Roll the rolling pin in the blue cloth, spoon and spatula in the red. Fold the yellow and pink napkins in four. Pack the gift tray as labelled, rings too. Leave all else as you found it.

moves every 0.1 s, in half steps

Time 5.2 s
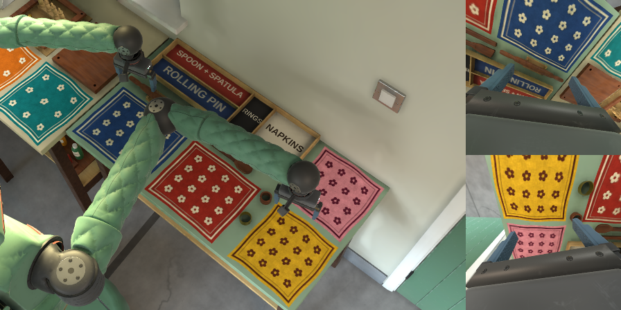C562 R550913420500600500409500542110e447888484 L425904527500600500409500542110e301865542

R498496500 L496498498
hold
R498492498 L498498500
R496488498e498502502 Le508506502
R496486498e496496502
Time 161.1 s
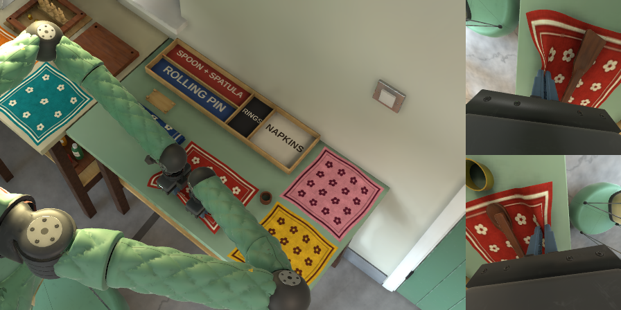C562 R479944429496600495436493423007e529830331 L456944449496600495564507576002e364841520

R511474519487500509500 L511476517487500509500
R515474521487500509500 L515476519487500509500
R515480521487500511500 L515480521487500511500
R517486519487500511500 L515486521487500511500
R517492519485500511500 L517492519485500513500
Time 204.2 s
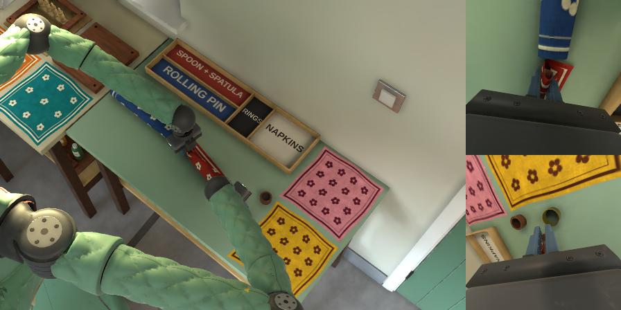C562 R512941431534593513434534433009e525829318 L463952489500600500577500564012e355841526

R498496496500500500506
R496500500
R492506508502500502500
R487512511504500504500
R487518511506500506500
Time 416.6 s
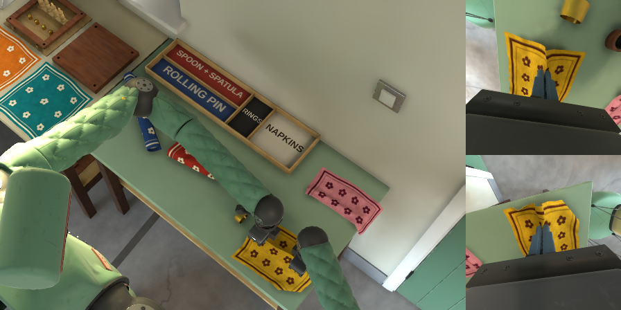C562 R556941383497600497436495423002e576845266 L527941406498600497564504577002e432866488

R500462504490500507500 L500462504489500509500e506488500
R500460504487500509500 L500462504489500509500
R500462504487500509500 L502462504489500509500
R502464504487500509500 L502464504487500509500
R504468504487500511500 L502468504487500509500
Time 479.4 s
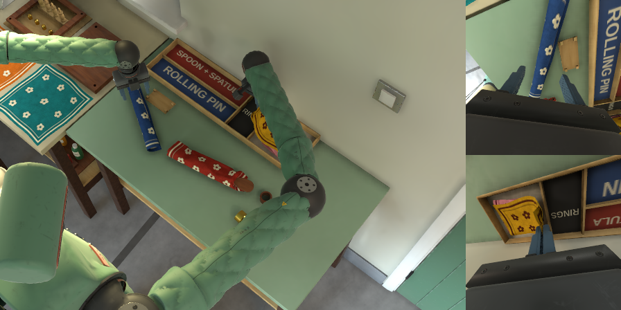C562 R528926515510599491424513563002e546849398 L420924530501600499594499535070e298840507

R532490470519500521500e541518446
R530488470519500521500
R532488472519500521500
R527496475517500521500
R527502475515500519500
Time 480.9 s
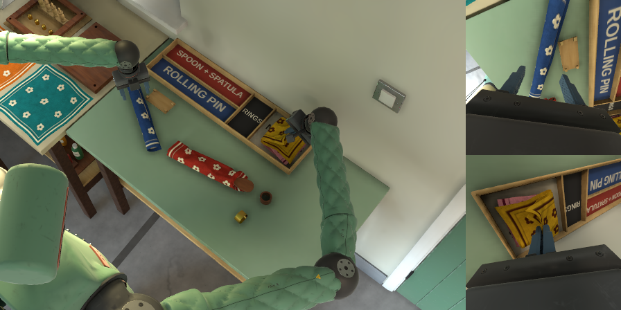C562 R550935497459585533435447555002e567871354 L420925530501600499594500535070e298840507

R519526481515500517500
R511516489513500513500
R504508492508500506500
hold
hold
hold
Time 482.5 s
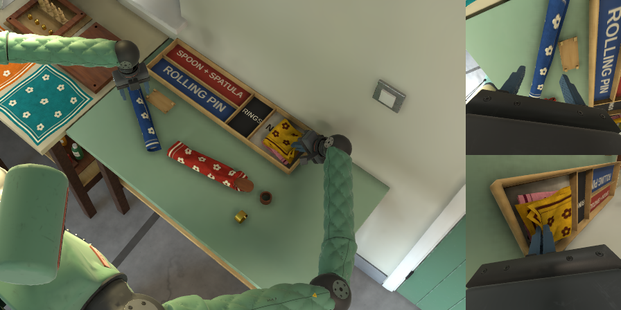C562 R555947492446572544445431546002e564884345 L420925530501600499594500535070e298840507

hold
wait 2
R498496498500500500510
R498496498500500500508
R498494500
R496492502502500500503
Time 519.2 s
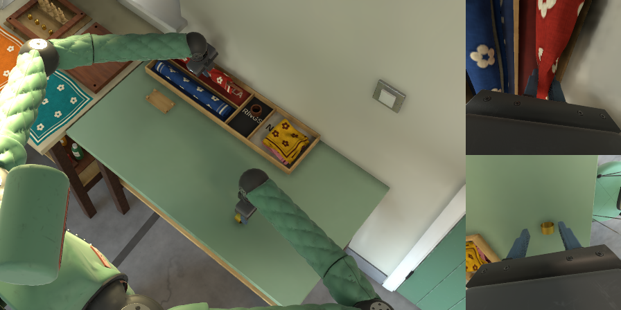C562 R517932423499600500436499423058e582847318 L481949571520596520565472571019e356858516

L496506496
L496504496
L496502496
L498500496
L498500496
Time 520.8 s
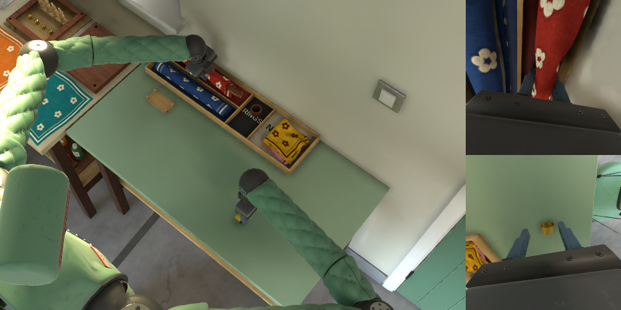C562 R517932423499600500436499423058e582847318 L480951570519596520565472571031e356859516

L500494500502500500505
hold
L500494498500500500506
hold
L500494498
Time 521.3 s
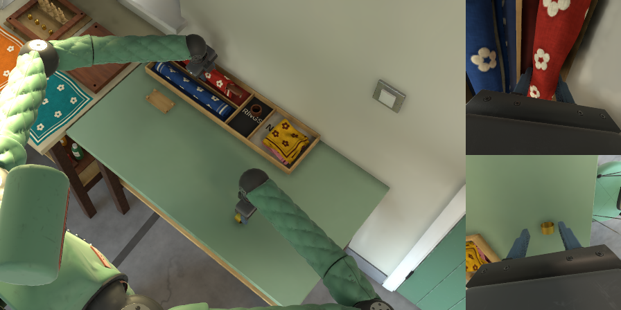C562 R517932423499600500436499423058e582847318 L480950570519596520565472570042e356859516

L500494498
L498490498500500500504
L498488498
L498486498500500500503
L498484496
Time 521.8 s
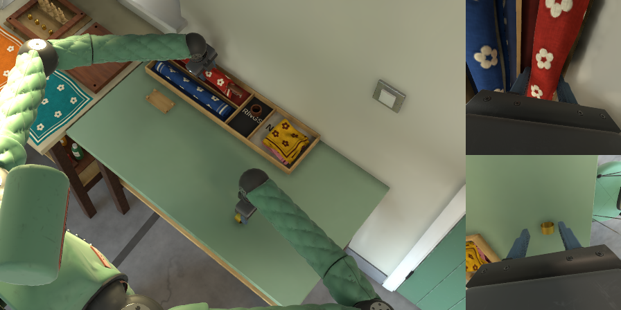C562 R517932423499600500436499423058e582847318 L480948570519596520565472570049e355858516

L498480496500500500503
L498478498
L496474496500500500504
L494472494
L494466494500500500505
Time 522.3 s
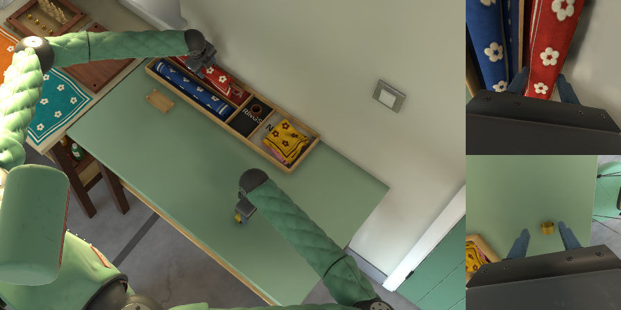C562 R517932423499600500436499423058e582847318 L480942569519596520565472571062e353856517

L494462494
L494462492500500500504
L494464492
L494468494500500500505
L494476496e512492503
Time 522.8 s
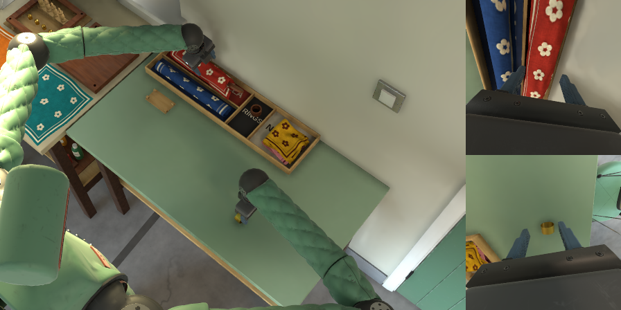C562 R517932423499600500436499423058e582847318 L478934568519596520565472571070e350853518

L496484496
hold
hold
L500498498
hold
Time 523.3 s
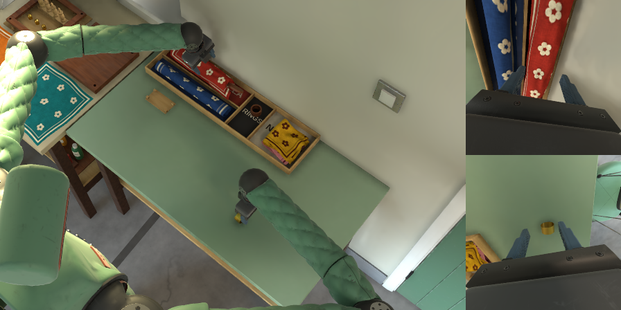C562 R517932423499600500436499423058e582847318 L478933568519596520565472571070e349851518

hold
hold
hold
hold
L500502498498498502504
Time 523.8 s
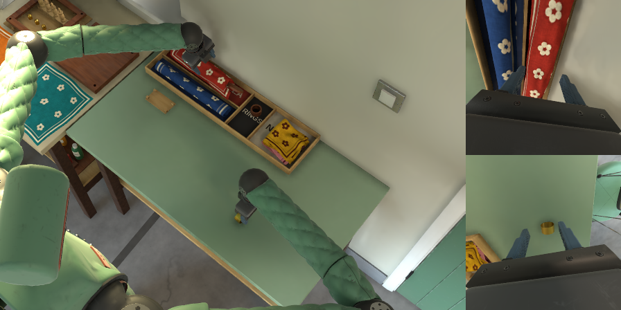C562 R517932423499600500436499423058e582847318 L478933568519596520565473571070e349851518

L502510500494496506508
L504518502492496508500
L504524504492494508505
L504524502494494508500
L502522500494496508500
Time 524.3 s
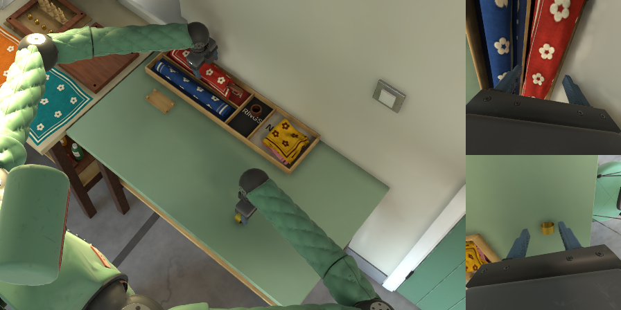C562 R517932423499600500436499423058e582847318 L479939569512598513563482576082e356854517

L500520500
L500516500
L500512500
L500510500500500500496
L500506500
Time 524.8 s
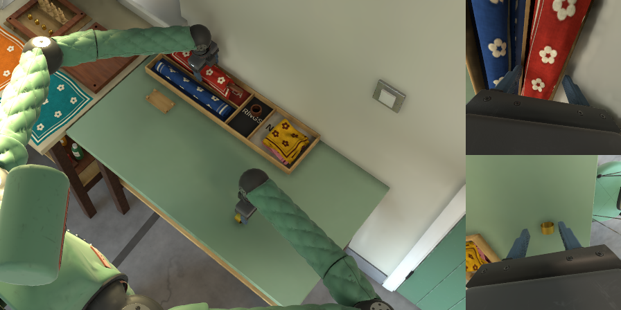C562 R517932423499600500436499423058e582847318 L480944569511599512563484576078e359856517

L500502498
L500500498502500498496
hold
L498496498502500498496
hold
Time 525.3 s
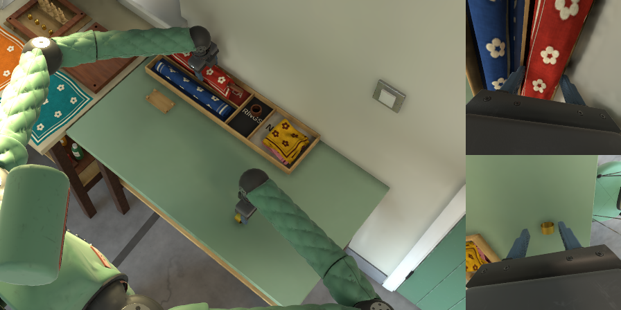C562 R517932423499600500436499423058e582847318 L480945569512598513563482576070e359857517

L498498500500500500496
hold
L498496498500500500496
hold
L498496498502500500496
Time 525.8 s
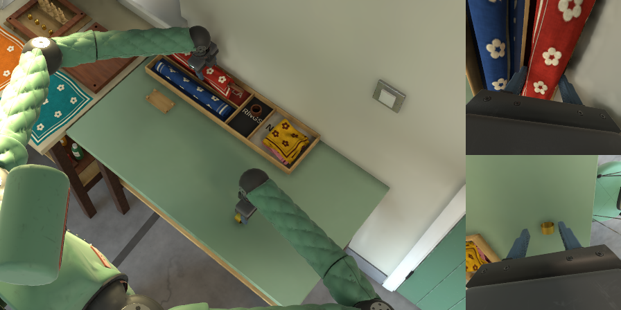C562 R517932423499600500436499423058e582847318 L480945569512598513563482576058e359857517

L500496500502500500490
L500496500502500498500
L500496500504500496497
L500498500506500494500
L502498500508500492497
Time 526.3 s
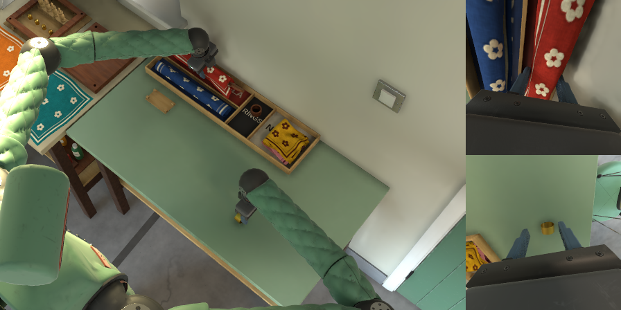C562 R517932423499600500436499423058e582847318 L480945570515597517562478575046e357857517

L502500500510500493500
L502502500511500491497e504506498
L502506500511500491500
L500504500511500491500
L500504500509500490500
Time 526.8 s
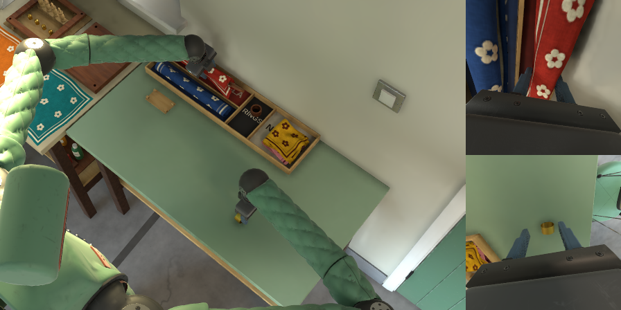C562 R517932423499600500436499423058e582847318 L481946570523594526560465572044e353858516

L500502498508500492497
L500502498508500492496
L500502498508500492500
L500502498508500492500
L500502500508500494500
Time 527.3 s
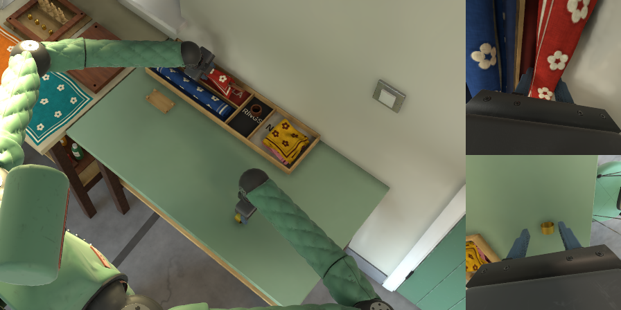C562 R517932423499600500436499423058e582847318 L481948570529590533557456569040e349859516

L498502500506500496500
L498500498504500496500
hold
hold
hold
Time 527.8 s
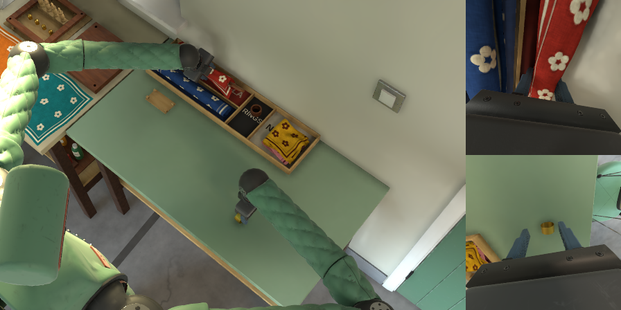C562 R517932423499600500436499423058e582847318 L481949570531588536556453568040e348860515

R496498502492500492500
R492498506485500483500
R483498511481502477500
R479498515479502475500
R475500517477502475500
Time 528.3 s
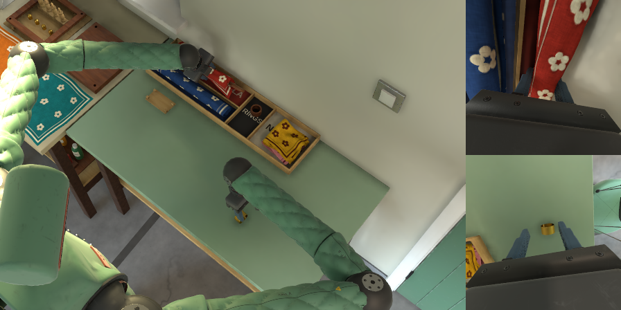C562 R514932426517597484435499424058e579847334 L481949570531588536556453568040e348860515

R475500517477502473500
R479498513477502473500e468496608 L500496498
R479498511477502473503e466476612
R483504509479502477500e464466606
R486510507481502479500e460462602
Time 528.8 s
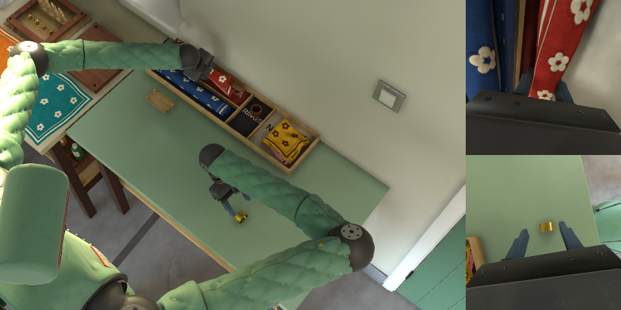C562 R508933430539585465433499425061e571842362 L481949571531588536556453568040e348860515

R488516505481502479500e454468600
R490520505481500479500e451474595
R490524505481500479500e445480595
R490524503481502479500e441486591
R490524501483502481500e446502575
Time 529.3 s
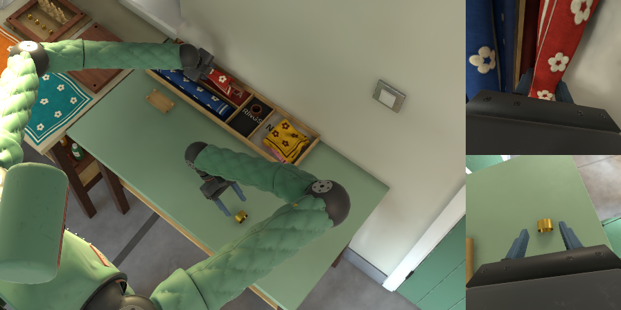C562 R506940432554568450432500426061e558834387 L481949571531588536556453568040e348860515

R492522502483500483500e451518561
R494516500485500485500e451506559
R496510498489500487500e453492555
R498502500494500492500e468494536
hold
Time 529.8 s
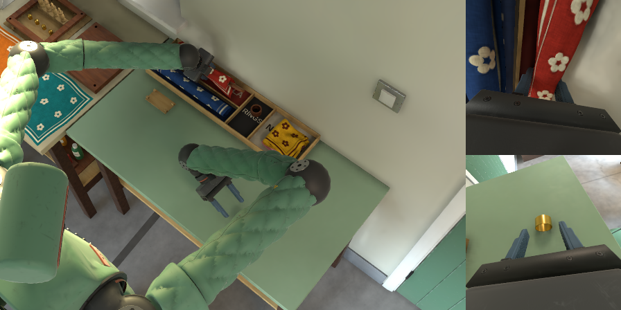C562 R504944432561556444432500426061e547833401 L481949571531588536556453568040e348860516

L500496496
hold
R500498496500500500500
hold
R500500496
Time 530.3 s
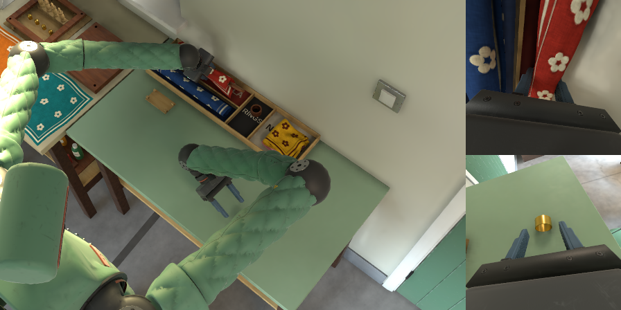C562 R504944432561556444432500426061e547833401 L481949571531588536556453568040e348860515

R502500496
R502498496
hold
hold
R504502494500502500500
R509506490500504500497
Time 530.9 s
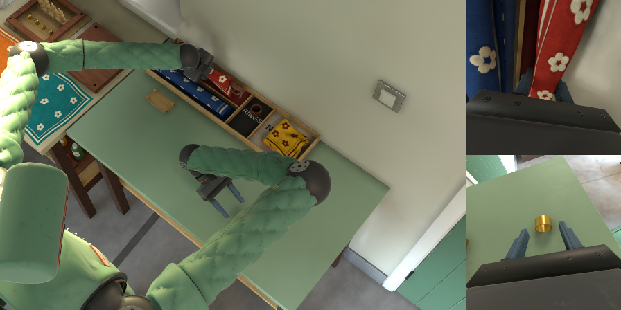C562 R505944432561556443432500427061e547833400 L481949571531588536556453568040e348860515

R513510485500504500500
R515514483500504500500
R517516481500506500500
R519514483500506500500
R515512485500504500500
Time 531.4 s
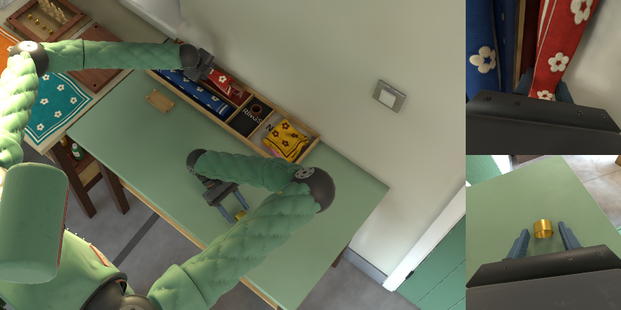C562 R510948428558556440428499430058e550836397 L481949571531588536556453568040e348860515

R509508488502504500500
R504502492502502500497
R500498496500500500500
hold
R500498498500500500494
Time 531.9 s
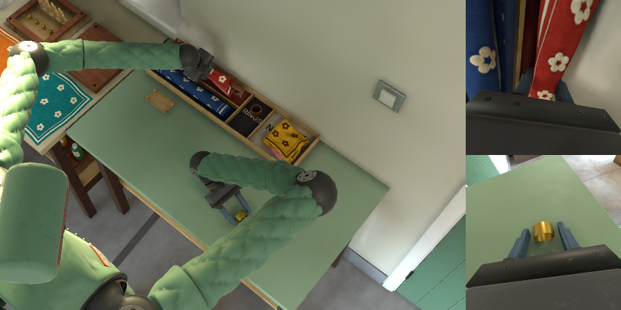C562 R511950427557556439427500431055e551837395 L481949571531588536556453568040e348860515

hold
R500498498500500500494
hold
R500498498500500500493
hold
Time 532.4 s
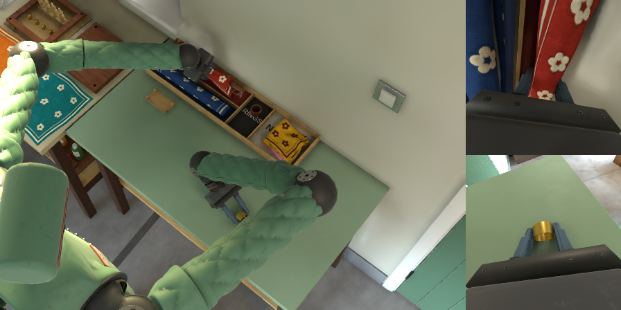C562 R511950427557556439427500431040e551837395 L481949571531588536556453568040e348860515

R500498496500500500494
hold
R498498498500500500494
hold
R500498498
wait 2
R500488498506500504500
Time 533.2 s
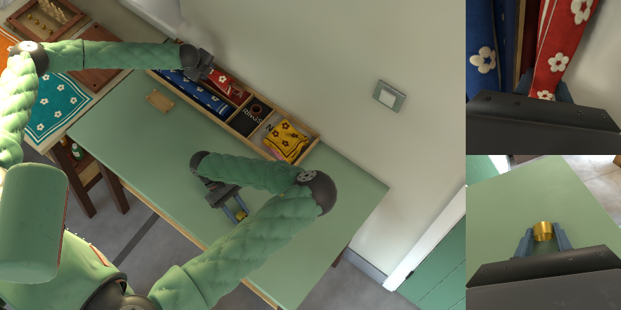C562 R511950427557556439427499431039e551837396 L481949571531588536556453568040e348860515

R500478500510498507500e511480491
R500466502512498509500e513472489
R500458504511500511500
R500456508511500513500
R499464510511498513500
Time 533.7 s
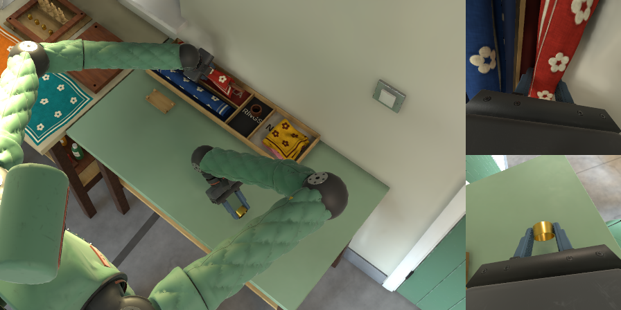C562 R511941428552566446428500431039e557828390 L481949571531588536556453568040e348860516

R501472514515498515500
R503476522519498517500
R504478536521498521500
R503480548521498521500
R505482556521498521500e513500479
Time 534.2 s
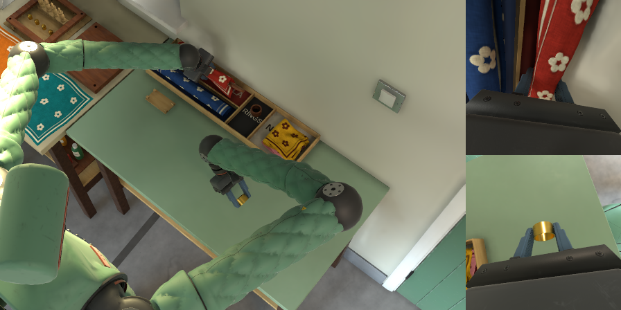C562 R511935437540582459430499429039e563824381 L481949571531588536556453568040e348860516

R504482564523498523500e513500479
R506484570525498523500e509506484
R506486572523498523500
R506486572523498523500
R506490572523498521500
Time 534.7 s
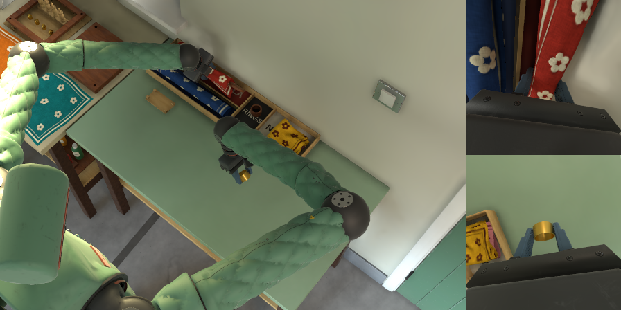C562 R512932457521595478431499428039e567824375 L481949571531588536556453568040e348860516

R504494570523498521500
R502494568523498523500e502528494
R500498564523498521500
R500502566521498521500
R498508570521498521500
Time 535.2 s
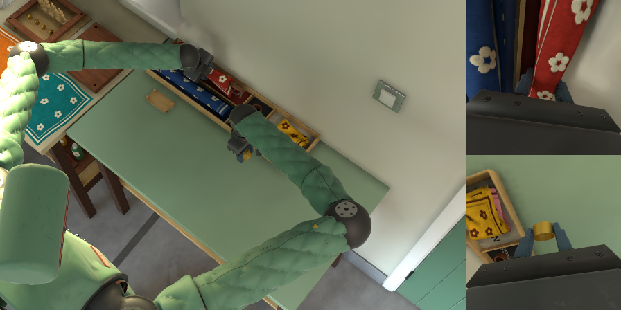C562 R513931476501600498433499426039e568831372 L481949571531588536556453568040e348861516

R498512572521498523500
R498514574521498523500
R496516576521498523500e479558523
R494518574521498521500e477556523
R494518572521500521500e475562523
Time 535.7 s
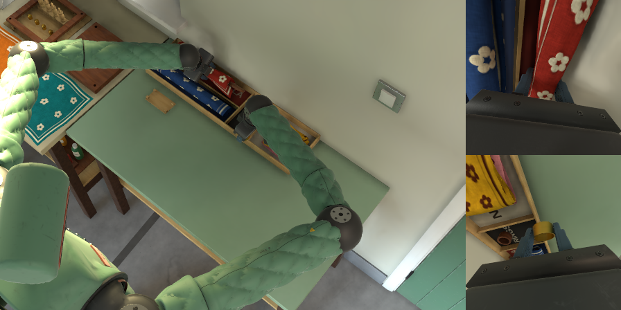C562 R512935498480597516435498424039e565843375 L481949571531588536556453568040e348860515

R496520564521500521500
R497518560519498519500
R495516550517498517500
R496514542517500517500
R496508528515500517500
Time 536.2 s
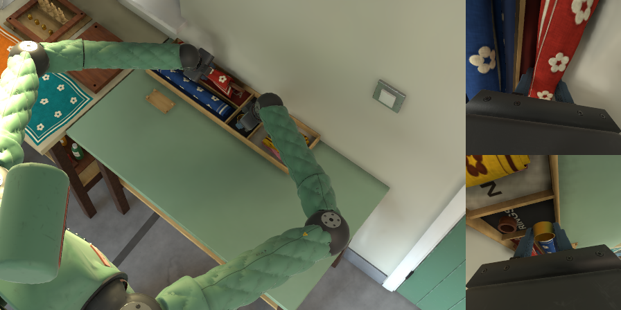C562 R511941513463588530436499423039e560858377 L481949571531588536556453568040e348860515

R497504516513498515500
R498500504508500508500
R500498500
R498496498502500500500
hold
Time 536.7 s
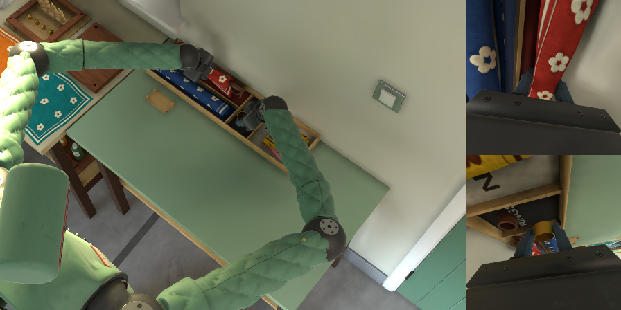C562 R511941516457583536436500423039e559863375 L481949571531588536556453568040e348860516

R500498496
R502504496
R502510498e485512517
R500516498
R500520498
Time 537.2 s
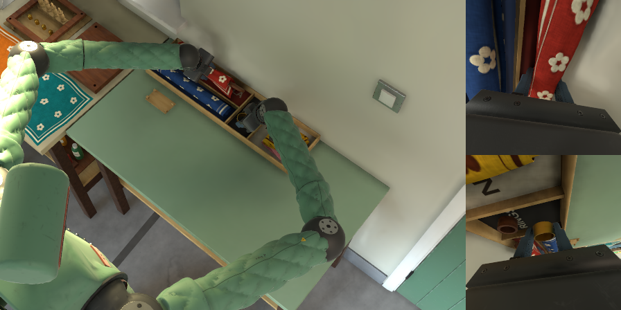C562 R511944516457583536436500423039e559864376 L481949571531588536556453568040e348860516

R502526498
R502524500
R500518500
R500512498
R502504496
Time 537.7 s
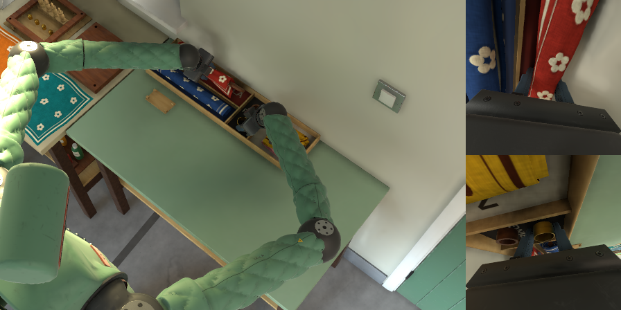C562 R511951516457583536436500423039e557868376 L481949571531588536556453568040e348860516

hold
R500496498
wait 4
R502494498
hold
hold
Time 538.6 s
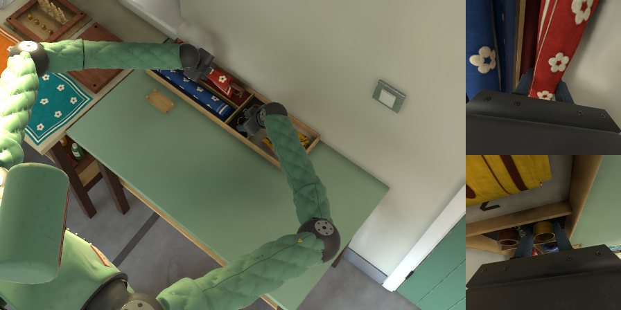C562 R512951516457583536436500423039e557868376 L481949571531588536556453568040e348860516

hold
R498496498500500500510
R498496498500500500505
hold
hold
R500496496500500500506
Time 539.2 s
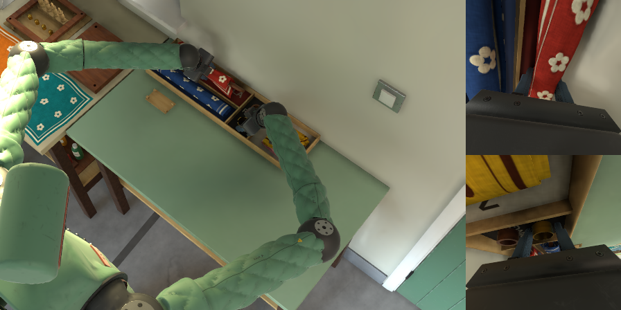C562 R512951517457583536436500423044e556868376 L481949571531588536556453568040e348860516

hold
hold
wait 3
R500494496
R502486496
R504476494
